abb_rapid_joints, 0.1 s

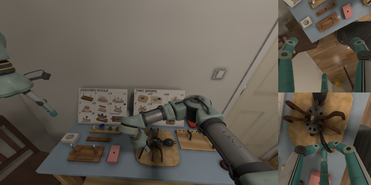R joints 91 6 -104 107 -139 116 84, 425 -20 97, 17 -28 -94, -92 30 -26, 11, tips 0 -14 146, 16 9 146, -8 3 146. L joints 147 66 -117 106 -116 140 -105, 368 400 396, 0 0 -100, 0 -100 0, 142, tips 0 82 147, 71 -41 147, -71 -41 147. Torso joints 370. Base. Camera 116 4 630, 87 1 -50, 1 -100 0
T_ROB_R: MoveAbsJ [90.6,5.9,-104.4,107.5,-138.9,115.9,83.6], vmax, fine, tool0;
T_ROB_R: g_MoveTo 11.3;
T_ROB_R: Set_thumb [0.0,-14.0,145.8];
T_ROB_R: Set_index [15.7,8.8,146.5];
T_ROB_R: Set_middle [-8.5,2.7,145.5];
T_ROB_L: MoveAbsJ [147.1,66.0,-117.3,105.8,-115.9,139.9,-104.9], vmax, fine, tool0;
T_ROB_L: g_MoveTo 142.1;
T_ROB_L: Set_thumb [0.0,82.0,146.6];
T_ROB_L: Set_index [71.1,-41.0,146.5];
T_ROB_L: Set_middle [-71.1,-41.0,146.5];
Set_torso [369.8];
Set_base [0.0,0.0,0.0];

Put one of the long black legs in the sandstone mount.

T_ROB_R: MoveAbsJ [90.2,5.8,-104.6,107.3,-139.3,115.6,83.8], vmax, fine, tool0;
T_ROB_R: g_MoveTo 0.0;
T_ROB_R: Set_thumb [0.0,-12.9,145.6];
T_ROB_R: Set_index [12.2,7.1,145.0];
T_ROB_R: Set_middle [-5.6,2.9,145.5];
